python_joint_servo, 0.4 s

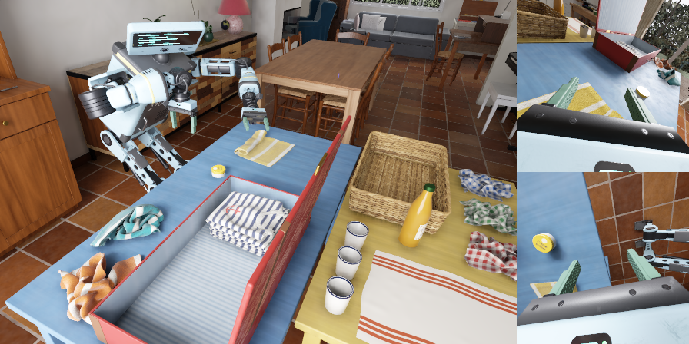R joints 145 55 -91 117 107 -99 -28, 446 -254 161, 0 -1 -100, -100 -1 0, 85. L joints 129 27 -108 90 -3 -10 -74, 681 -30 126, 59 -77 -25, -77 -63 10, 84. Torso joints 288. Base. Camera 1235 -1241 740, -34 77 -54, 90 43 4
right.servo_j([2.523, 0.967, -1.592, 2.049, 1.873, -1.726, -0.482])
right.gripper.move(0.085)
left.servo_j([2.254, 0.469, -1.885, 1.575, -0.053, -0.169, -1.296])
left.gripper.move(0.084)
torso.move(0.288)
base.move(0.000, 0.000, 0.000)

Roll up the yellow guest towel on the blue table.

left.servo_j([2.138, 0.562, -1.723, 1.436, -0.213, 0.268, -1.429])
